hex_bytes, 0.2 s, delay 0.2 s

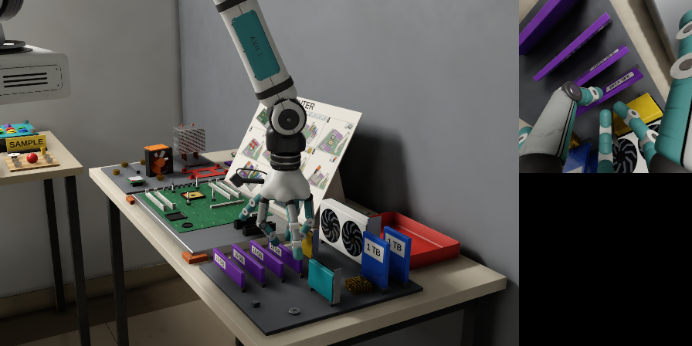R 51 487 1148, 0 100 0, 88 0 47, 23, tips 0 -20 147, 113 -37 129, 11 16 147, -12 16 147, -112 -37 129. Base. Camera 555, 0 29 96, 100 0 0

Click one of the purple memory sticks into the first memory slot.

7FF7FE810800800800DD880081C8048008008007F27EF7FE80E7EF7FE800800800800800800
